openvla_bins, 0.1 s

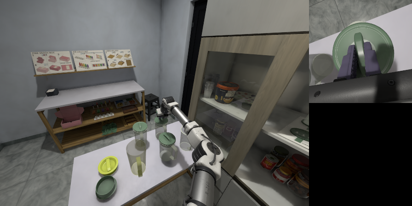R 52 116 890, -16 55 82, 94 -15 29, 14. Base. Head 14 29. Camera 1472, 0 -88 -48

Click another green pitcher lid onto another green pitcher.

128 128 128 128 128 128 88 128 128 128 128 128
